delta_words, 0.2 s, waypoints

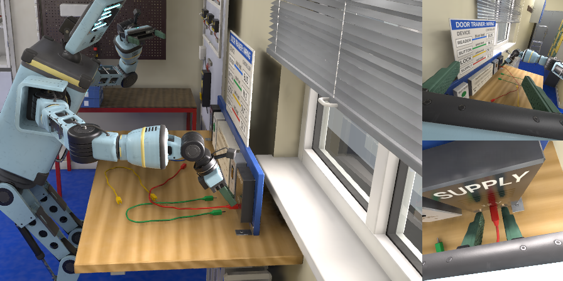R 85 679 1340, 57 82 7, 13 0 -99, 32. L -236 320 2039, 57 7 -82, -82 15 -56, 110. Base. Camera 764, 1 35 94, 100 -4 0

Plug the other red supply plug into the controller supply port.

R left 27 up 27 away 16 tipaway 0 L left 1 B500500501
